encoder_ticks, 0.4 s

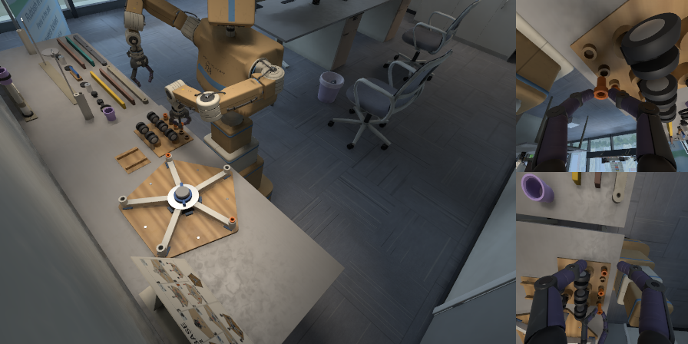R joints 134 57 -128 129 -76 16 -29, 302 -363 188, 0 0 -100, -100 -9 0, 46, tips 0 -31 146, 0 31 147. L joints 84 -6 -97 85 -62 5 -29, 279 -86 78, -20 -35 -91, 87 -50 0, 20, tips 0 17 146, 0 -19 146. Torso joints 502. Base. Camera 837 942 1067, -50 -41 -76, -72 69 9
3568,2699,590,3515,1188,2231,1723,46,0,-31,146,0,31,147,3000,1980,948,3014,1338,2099,1714,20,0,17,146,0,-19,146,502,0,0,2048

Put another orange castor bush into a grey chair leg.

3566,2699,589,3516,1189,2229,1723,46,0,-31,146,0,31,147,3039,2195,997,3259,1291,2115,1751,4,0,12,145,0,-12,144,502,0,0,2048
